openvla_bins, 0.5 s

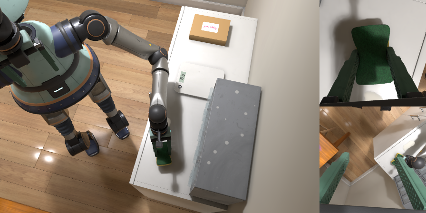R -319 -85 703, 5 38 92, 86 -48 16, 80. L 13 197 1134, 10 74 67, -99 12 0, 46. Camera 1972, -4 -39 -92

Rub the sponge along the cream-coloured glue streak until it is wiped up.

128 128 128 128 128 128 255 120 98 153 125 103 68 136
